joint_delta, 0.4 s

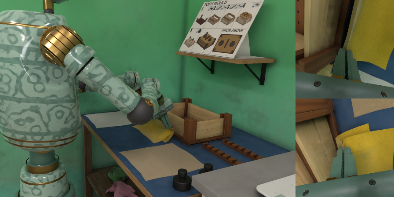R joints 50 18 -63 92 56 -103 2, 537 -75 884, 45 -1 -89, -89 1 -45, 2. L joints 42 21 -50 96 54 -104 -9, 539 123 886, 46 -1 -89, -89 1 -46, 2. Torso joints 371. Base. Camera -119 -1127 1307, 45 86 -23, 89 -46 2

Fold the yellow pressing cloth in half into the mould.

R523528526575519442527498 L531484514549514429542498 B500500500
